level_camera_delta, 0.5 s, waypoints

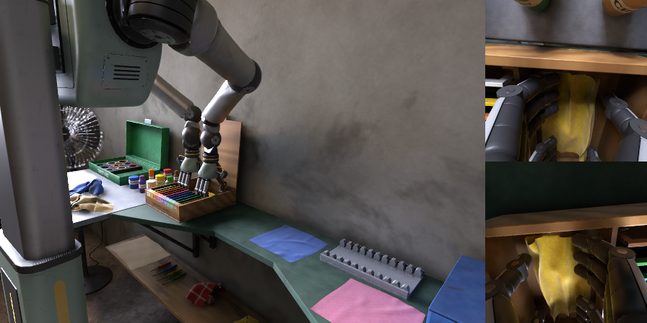R -113 425 1125, 0 100 1, -71 0 -70, 54, tips 0 -55 145, 23 16 147, 0 17 147, -23 17 147. L -196 427 1208, 0 100 0, 72 0 70, 55, tips 0 57 145, 23 -16 146, 0 -16 146, -23 -16 147. Base. Camera 454, 1 24 97, 100 -2 0

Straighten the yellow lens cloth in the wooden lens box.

R500500500500500500487t500519500i500505500m500504500r500504500 L501499501500500500485t500479500i500495500m500495500r500495500 B500500500
